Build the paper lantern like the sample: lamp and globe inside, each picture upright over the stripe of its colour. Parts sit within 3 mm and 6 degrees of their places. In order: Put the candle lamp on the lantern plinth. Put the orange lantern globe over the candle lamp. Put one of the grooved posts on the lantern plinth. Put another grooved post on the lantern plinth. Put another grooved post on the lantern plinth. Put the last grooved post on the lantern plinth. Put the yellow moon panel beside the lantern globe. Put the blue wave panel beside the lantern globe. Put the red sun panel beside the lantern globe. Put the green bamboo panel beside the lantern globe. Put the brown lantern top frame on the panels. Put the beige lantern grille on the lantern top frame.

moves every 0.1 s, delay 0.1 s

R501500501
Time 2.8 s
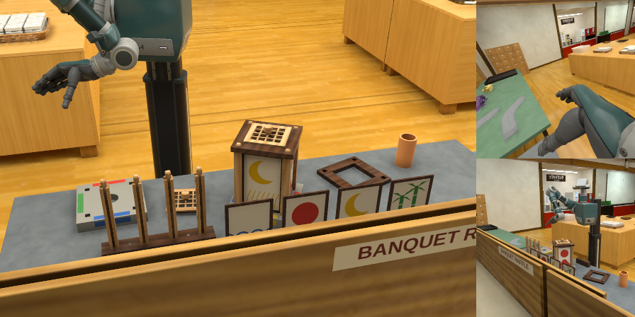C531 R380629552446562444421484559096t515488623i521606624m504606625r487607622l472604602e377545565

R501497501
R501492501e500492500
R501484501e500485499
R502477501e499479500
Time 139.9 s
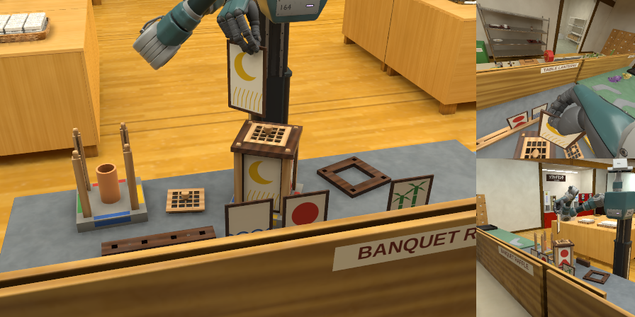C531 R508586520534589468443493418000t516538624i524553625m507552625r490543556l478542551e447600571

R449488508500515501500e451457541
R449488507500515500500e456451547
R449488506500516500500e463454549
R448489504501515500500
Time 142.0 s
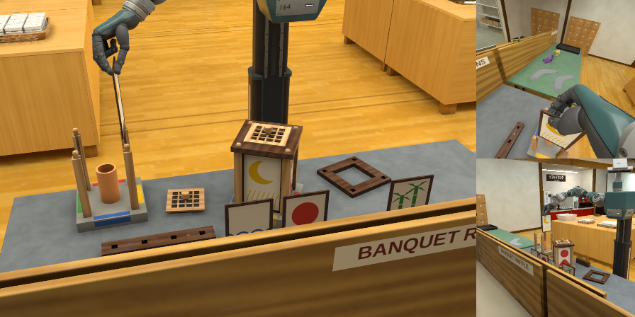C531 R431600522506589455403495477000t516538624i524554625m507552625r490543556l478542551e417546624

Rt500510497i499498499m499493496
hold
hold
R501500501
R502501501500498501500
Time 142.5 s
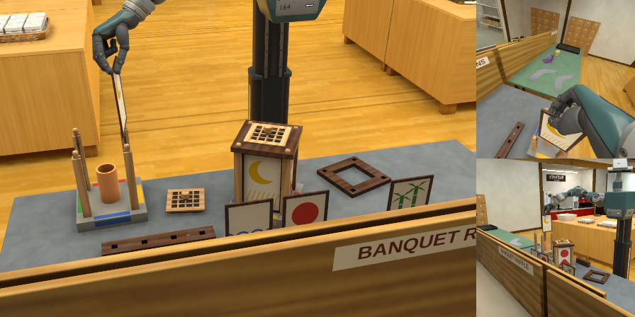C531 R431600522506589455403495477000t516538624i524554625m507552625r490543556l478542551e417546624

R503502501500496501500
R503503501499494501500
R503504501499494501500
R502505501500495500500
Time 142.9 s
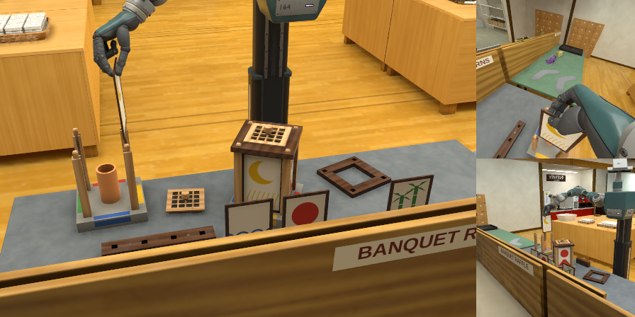C531 R432601522507589455404493472000t516538624i523554625m507552625r490543556l478542551e418546625

R501507501
R501508501
R502507501
R501505501
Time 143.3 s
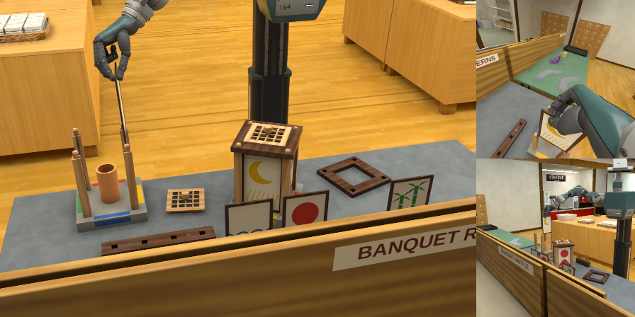C531 R432605522509589455406494467000t516538624i523554625m507552625r490543556l478542551e418545625

R501502501
R501500501
hold
hold
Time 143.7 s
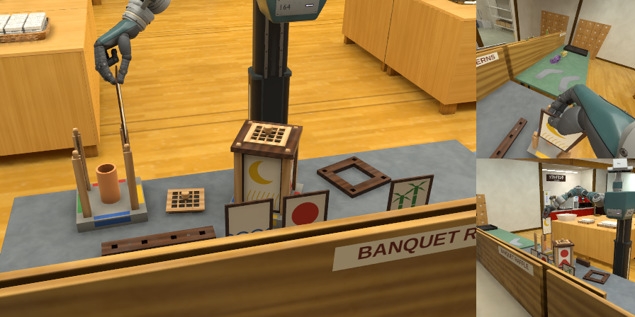C531 R432606522509589455406494467000t516538624i523554625m507552625r490543556l478542551e418545625

hold
R501499501499499501500t499510497
R501499501499498501500
R501500502499497500500
R501500502500496500500
R501499502500497501500
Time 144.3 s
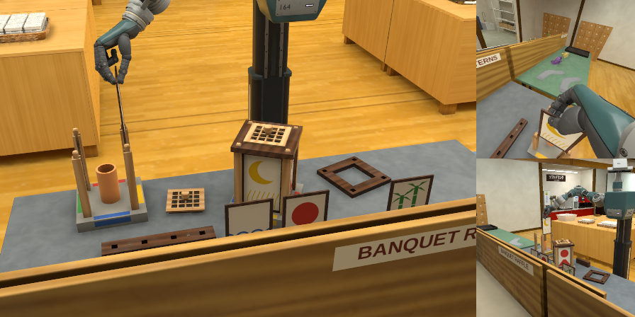C531 R432606522510589455407493465000t516538625i523554625m507552625r490543556l478542551e418545626

R501499501499498501500
hold
R501499501500499500500
hold
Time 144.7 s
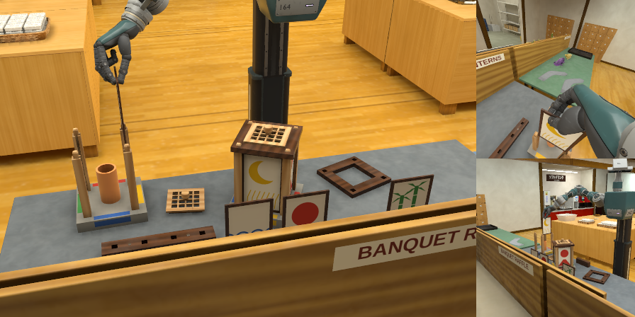C531 R433606522511588454408492462000t515538625i523554625m507552625r490543556l478542551e418544627

hold
hold
R502501500
R502503500501501500500
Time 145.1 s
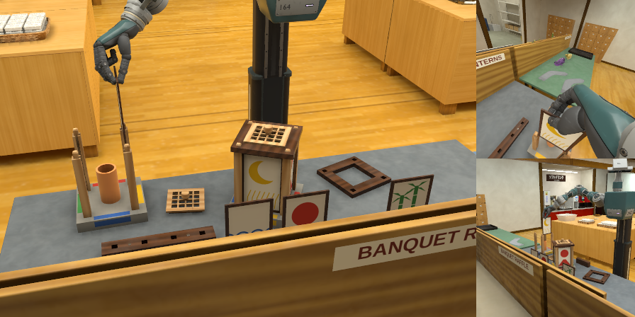C531 R433606522511588455408492461000t515538625i523554625m507552625r490543556l478542551e418544627

R501505500
R501506501
R501506501
R501504501
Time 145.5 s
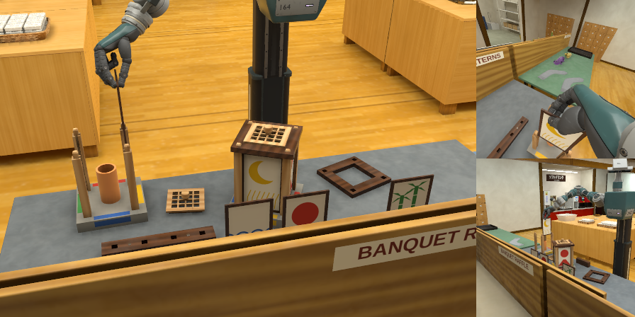C531 R433608522511589456408492462000t515538625i523554625m507552625r490543556l478542551e418545626

R501502501
hold
hold
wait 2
R501502501
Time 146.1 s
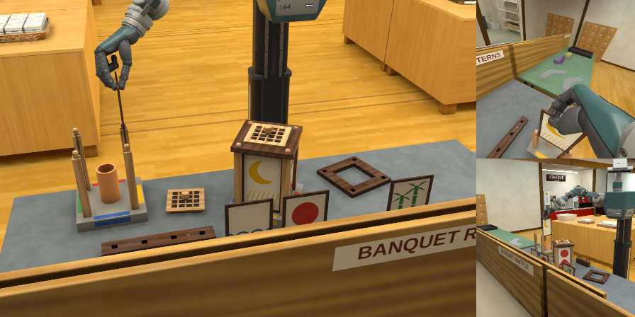C531 R433609522511589456408492462000t515538625i523554625m507552625r490543556l478542551e418545625

R501507501
R501515501
R501522501
R500528501499500500500
